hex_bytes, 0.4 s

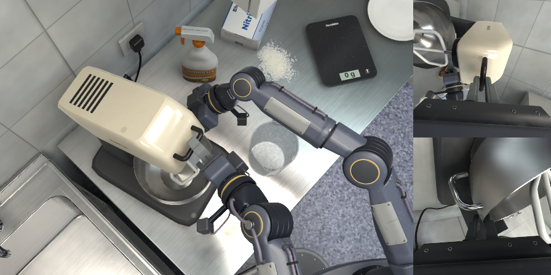R -74 1084 355, -76 61 -22, -2 -36 -93, 11. L -18 864 236, -54 43 72, -40 -89 23, 11. Camera 1272, 0 96 28, 100 0 0

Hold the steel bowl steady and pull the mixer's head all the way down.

7FF7FD800800800800EC781644783C93A7F779AED7
